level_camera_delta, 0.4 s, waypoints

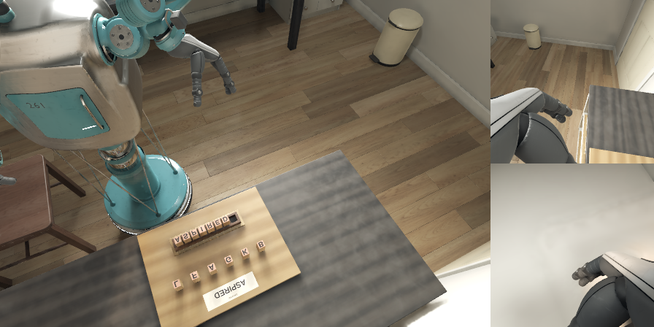R -507 513 224, 96 16 -24, -16 -39 -91, 96, tips 15 -12 123, 21 106 124, 4 106 125. L -70 480 468, 26 75 -61, -57 -39 -72, 96, tips 15 12 123, 21 -106 124, 4 -106 125. Base. Camera 1675, 0 86 51, 100 0 0

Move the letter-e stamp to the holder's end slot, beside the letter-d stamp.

R503500500500500500500 L503501500500500500500 B504589551
